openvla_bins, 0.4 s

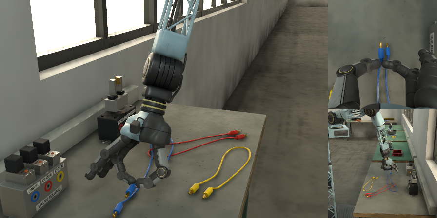R -71 180 840, -24 97 -4, -92 -22 33, 1, tips 0 -15 158, 30 103 173, 0 9 160, -30 103 172. Camera 514, 0 -94 -34

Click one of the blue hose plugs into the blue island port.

98 110 114 136 182 143 0 128 129 128 128 124 130 128 125 127 128 123 130
